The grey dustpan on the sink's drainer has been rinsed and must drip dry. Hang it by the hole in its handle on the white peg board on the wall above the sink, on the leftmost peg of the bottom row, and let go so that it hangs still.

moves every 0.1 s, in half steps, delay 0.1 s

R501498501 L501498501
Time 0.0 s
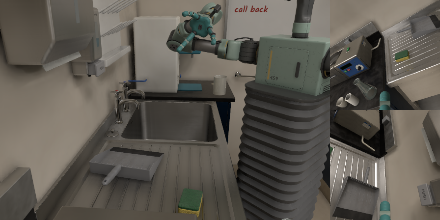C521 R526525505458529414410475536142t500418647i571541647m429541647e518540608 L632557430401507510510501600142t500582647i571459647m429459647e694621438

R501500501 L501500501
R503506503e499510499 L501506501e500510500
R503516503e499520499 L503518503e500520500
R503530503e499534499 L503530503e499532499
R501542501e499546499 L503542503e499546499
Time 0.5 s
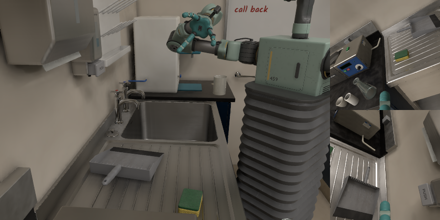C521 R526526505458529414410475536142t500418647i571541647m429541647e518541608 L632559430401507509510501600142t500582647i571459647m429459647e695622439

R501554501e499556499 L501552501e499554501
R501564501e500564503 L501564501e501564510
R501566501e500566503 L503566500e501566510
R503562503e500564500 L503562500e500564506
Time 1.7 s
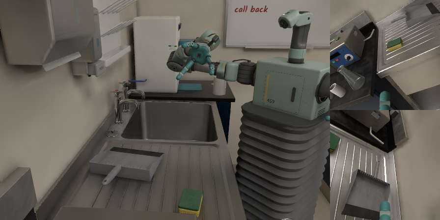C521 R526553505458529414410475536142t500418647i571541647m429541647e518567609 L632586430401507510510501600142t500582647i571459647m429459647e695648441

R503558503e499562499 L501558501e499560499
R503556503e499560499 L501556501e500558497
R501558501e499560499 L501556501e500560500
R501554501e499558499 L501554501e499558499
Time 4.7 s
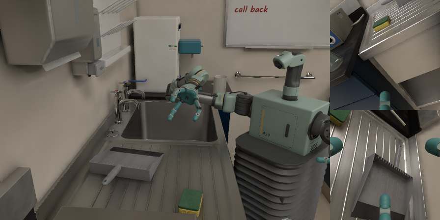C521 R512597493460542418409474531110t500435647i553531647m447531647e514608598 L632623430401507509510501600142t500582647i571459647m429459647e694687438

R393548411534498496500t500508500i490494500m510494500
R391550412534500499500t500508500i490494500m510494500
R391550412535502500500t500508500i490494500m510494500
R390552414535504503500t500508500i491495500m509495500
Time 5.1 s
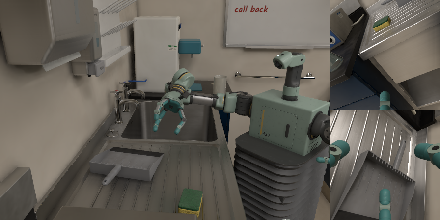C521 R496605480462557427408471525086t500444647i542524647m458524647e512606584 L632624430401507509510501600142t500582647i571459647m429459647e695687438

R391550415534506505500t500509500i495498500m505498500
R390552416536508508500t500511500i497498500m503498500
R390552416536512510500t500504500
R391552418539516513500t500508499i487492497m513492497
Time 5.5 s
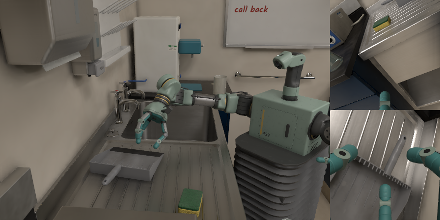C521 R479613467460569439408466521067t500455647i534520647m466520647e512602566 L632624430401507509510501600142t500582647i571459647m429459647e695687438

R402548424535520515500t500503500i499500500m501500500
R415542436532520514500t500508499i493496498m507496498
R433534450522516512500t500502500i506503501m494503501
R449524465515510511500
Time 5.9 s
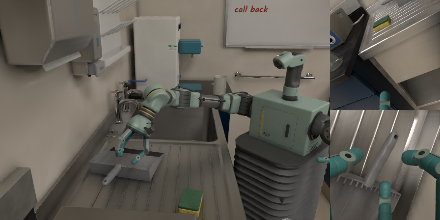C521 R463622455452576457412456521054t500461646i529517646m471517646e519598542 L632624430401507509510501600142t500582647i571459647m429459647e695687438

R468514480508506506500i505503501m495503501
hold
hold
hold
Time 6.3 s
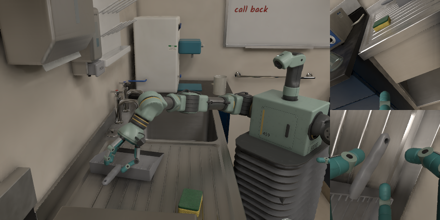C521 R456625450447577464415452522059t500463646i532519647m468519647e526597528 L632624430401507509510501600142t500582647i571459647m429459647e695687438

hold
hold
R501512510499500499500t500502500i498499500m502499500
R499524514499500496500t500505499i493496498m507496498
R492540518500500494500t500502500i498499500m502499500
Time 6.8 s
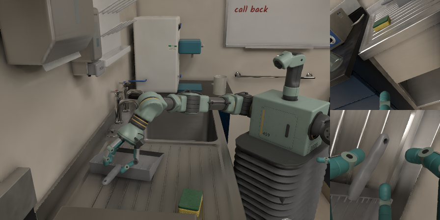C521 R456625450447577465415452522059t500463646i532519647m468519647e527597527 L632624430401507510510501600142t500582647i571459647m429459647e695688438

R485550519500500494500t500506499i492496498m508496498
R481552515500500494500t500499501i502501501m498501501
R481548512
R485538511
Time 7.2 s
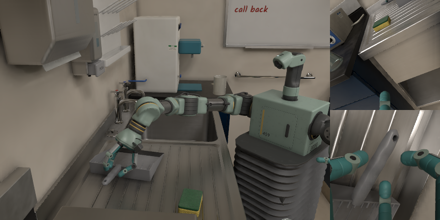C521 R454632452449579465414454522047t500468646i527515645m473515645e525601528 L632624430401507510510501600142t500582647i571459647m429459647e695688438

R491528508
R495516507
hold
R500502506
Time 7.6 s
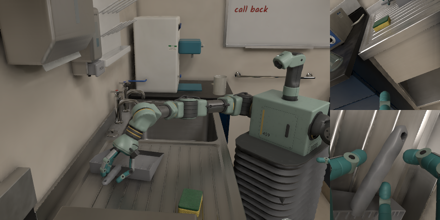C521 R451638453450579465413455522054t500465647i530517647m470517647e525604528 L632624430401507510510501600142t500582647i571459647m429459647e695688438

Rt500505500i496498500m504498500
Rt500512500i490494500m510494500
Rt500512500i490494500m510494500
Rt500513500i501500500m511494500
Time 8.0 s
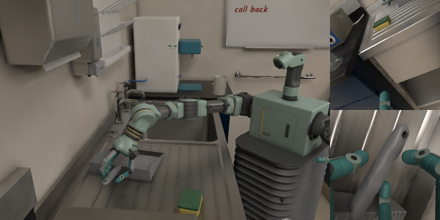C521 R451638453450579465413455522046t500470647i527516647m473516647e525604527 L632624430401507510510501600142t500582647i571459647m429459647e695688438

Rt500507498i493494497m506497498
Rt500518491i477484488m519489489
Rt500527483i464475475m529483477
Rt500532480i465474473m530482475
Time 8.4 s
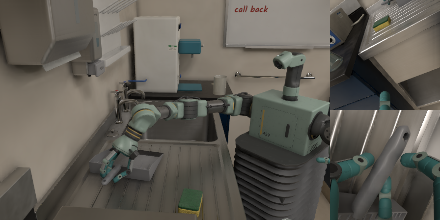C521 R451638453450579465413455522031t500475647i521517646m484510645e525604527 L632624430401507510510501600142t500582647i571459647m429459647e695688438

Rt500525486i482484487m518486486
Rt500512495i485492492m514494493
Rt500507498i491495496m509497497
Ri491495495
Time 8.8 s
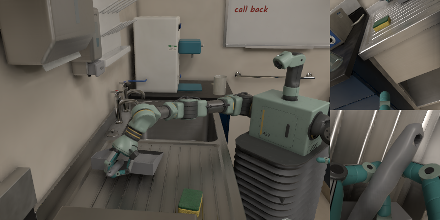C521 R451638453450579465413455522000t500492641i505503639m495501638e525604527 L632624430401507510510501600142t500582647i571459647m429459647e695688438

Rt500506498i493496498m507498499
Rt500504501i498499502m502501503
Rt500502502i500501503m500503504
Rt500502501i501501502m499503503
Rt500501500i501500501m498502502
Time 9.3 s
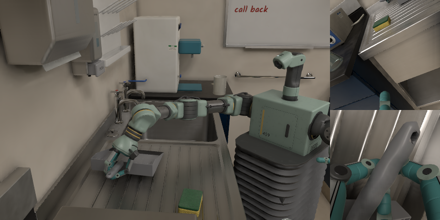C521 R451638453450579465414455522000t500490645i507505643m494502642e525604527 L632624430401507510510501600142t500582647i571459647m429459647e695688438

R505496506
R505494509
R507494510
Rt500501500i501499501m499501501
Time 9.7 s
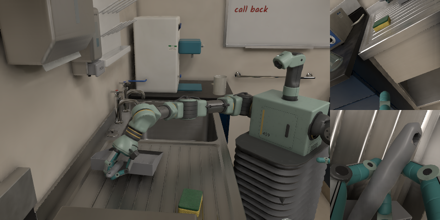C521 R451638453450579465414455522004t500489646i508506644m492504644e525604528 L632624430401507510510501600142t500582647i571459647m429459647e695688438

R504496507i502500501m498502501
Ri502500501
Rt500501500m498501501
Ri502500501m499501501
Rt500500499
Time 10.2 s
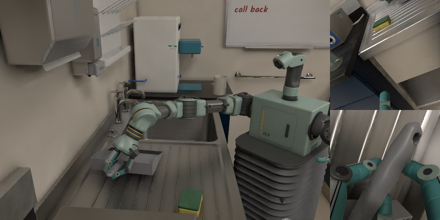C521 R451638453450579465414455522007t500488647i509507646m490506646e524604529 L632624430401507510510501600142t500582647i571459647m429459647e695688438

R513496502500496500500t500500499
R524496500500492500500
R541496498500486500500m499500500
R555498496500480497500t500501500
R567498496500476492500
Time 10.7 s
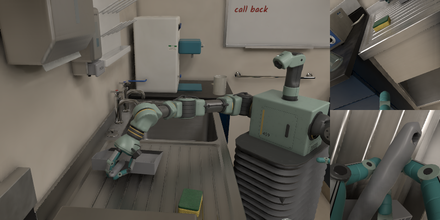C521 R454638453451579463413455519009t500488646i510507646m490506646e522604532 L632624430401507510510501600142t500582647i571459647m429459647e695688438

R572496497501474483500
R571496498503474476500
R567494499504474472500
R562496500504476469500
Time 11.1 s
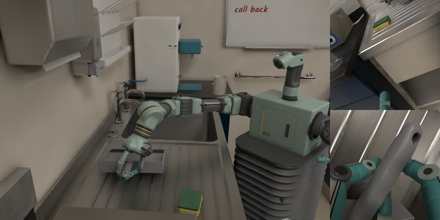C521 R464638452461582458409460508009t500488647i511507646m489506646e520604537 L632624430401507510510501600142t500582647i571459647m429459647e695688438

R561496502506476468500
R558496504509478468500
R559496506509478468500
R561494507510478469500
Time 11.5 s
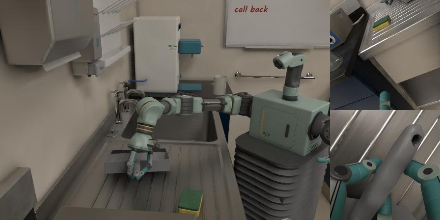C521 R473638451479588457403475495009t500488647i511507646m489506646e521602536 L632624430401507510510501600142t500582647i571459647m429459647e695688438

R562494509509478471500
R559496512508478476500
R555496513507478481500
R546498512505482488500
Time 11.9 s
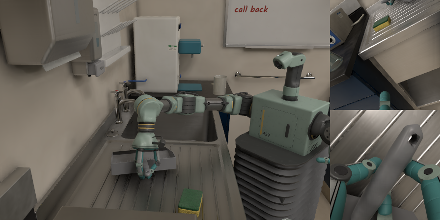C521 R483638452498592460402490483010t500488647i511507646m489506646e523600532 L632624430401507510510501600142t500582647i571459647m429459647e695688438

R538496512503486492500i501499500
R525498510t500496500i505502500m496503500
R515498508t500485501i513506501m487508501
R508498506500498500500t500479500i518510500m481511501
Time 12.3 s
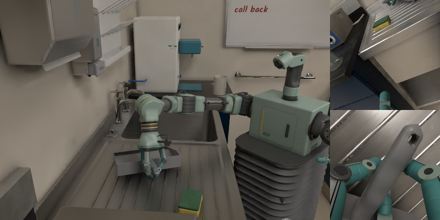C521 R489638453506593463403496475011t500487647i512508646m489506646e522600533 L632624430401507510510501600142t500582647i571459647m429459647e695688438

Rt500481500i517509500
Rt500487499i512506500m490506500
Rt500495500i505503500
Rt500499500
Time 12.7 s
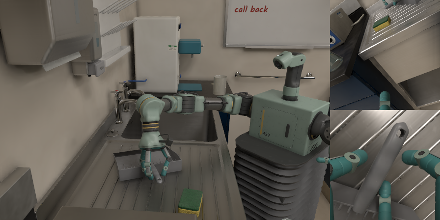C521 R490638453506593463404496474053t500464647i530517647m471517647e522600534 L632624430401507510510501600142t500582647i571459647m429459647e695688438

Rt500501500
hold
hold
Ri500499500
hold
R500498503
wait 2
R501498501
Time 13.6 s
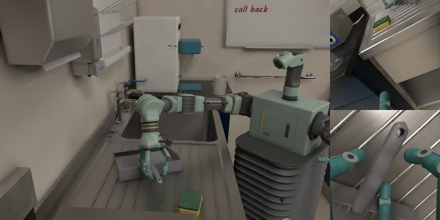C521 R489638453506593463404496474056t500463647i531518647m469518647e522600534 L632624430401507510510501600142t500582647i571459647m429459647e695688438

hold
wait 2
R504496504500498500500t500504500i497499500m502498500
R504496504500494500500t500504499i495498499m505497499
Rt500504500i497499500m503498500
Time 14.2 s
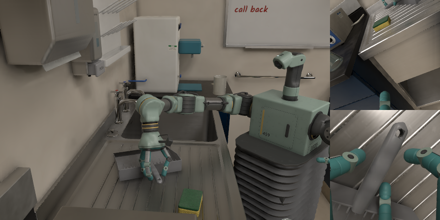C521 R489638453506593463404496474055t500464647i531518647m469518647e522600533 L632624430401507510510501600142t500582647i571459647m429459647e695688438

Rt500510500i491495500m509495500
R503498503t500511500i490494500m510494500
Rt500512500i490494500m511494500
Rt500505498i493496497m507496497
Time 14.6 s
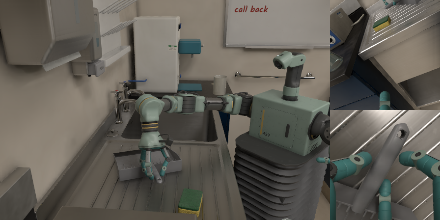C521 R490638453507593463404496472037t500474647i523514647m477513647e523600533 L632624430401507510510501600142t500582647i571459647m429459647e695688438

Rt500516492i480488488m519488488
Rt500527484i469481477m530481477
Rt500531481i470479475m530480475
Rt500533480i481480483m521480482
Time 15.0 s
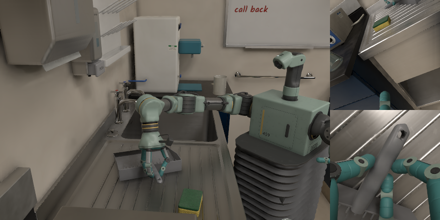C521 R490638453508593463404496471016t500478646i508510641m492510642e523600533 L632624430401507510510501600142t500582647i571459647m429459647e695688438

Ri485479486m518479484
Rt500531481m517478483
Ri486478485
Rt500532481m516477483
hold
R501494504499500499500t500532480i487477485m515477483
R501484507493500498500
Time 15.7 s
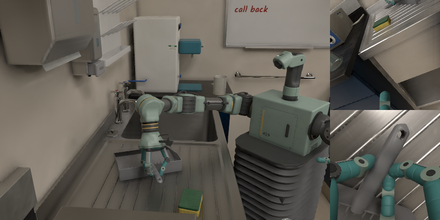C521 R490638453508593463404497471014t500478646i505510641m494509641e523600533 L632624430401507510510501600142t500582647i571459647m429459647e695688438

R501468510489500497500t500533480i489477486m514476484e493504517
R499446517479500495500
R496426522471500491500t500533479i490476487m513476485
R491406532461500489500
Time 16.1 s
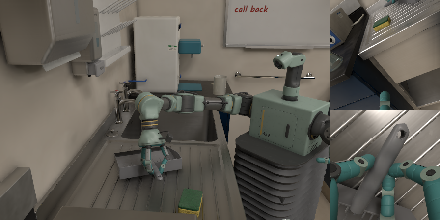C521 R490636453509591460404497471014t500478646i505509641m494509641e521600535 L632624430401507510510501600142t500582647i571459647m429459647e695688438

R491392541454500488500t500534479i491476487m511476485
R488384549450500486500
R487382555448500485500t500534478i493475487m510475485
R486386562448500485500
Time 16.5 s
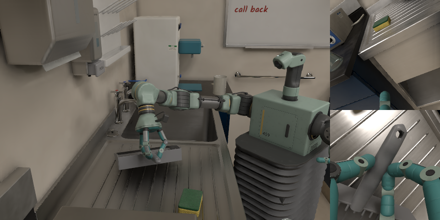C521 R489620458514579441404497472013t500477646i505509641m494509642e517600547 L632624430401507510510501600142t500582647i571459647m429459647e695688438

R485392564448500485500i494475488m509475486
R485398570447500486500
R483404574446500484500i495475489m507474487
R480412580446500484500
